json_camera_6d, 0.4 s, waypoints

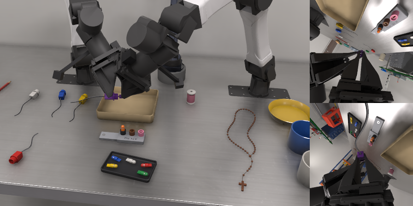R -123 -24 874, 53 84 -8, -13 17 98, 15. L -77 -24 871, -74 47 49, 6 76 -64, 9. Camera 1393, 1 -83 -55
{"right": {"position": [-0.123, -0.024, 0.874], "rotation": [-0.839, 0.507, -0.199, -0.127, 0.173, 0.977], "gripper": 0.015}, "left": {"position": [-0.077, -0.024, 0.871], "rotation": [0.672, 0.447, 0.590, 0.057, 0.763, -0.643], "gripper": 0.009}}

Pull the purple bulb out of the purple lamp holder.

{"right": {"position": [-0.194, -0.009, 0.868], "rotation": [-0.975, 0.220, -0.030, 0.002, 0.142, 0.990], "gripper": 0.013}, "left": {"position": [-0.013, -0.010, 0.906], "rotation": [0.815, 0.160, 0.557, 0.202, 0.822, -0.532], "gripper": 0.005}}
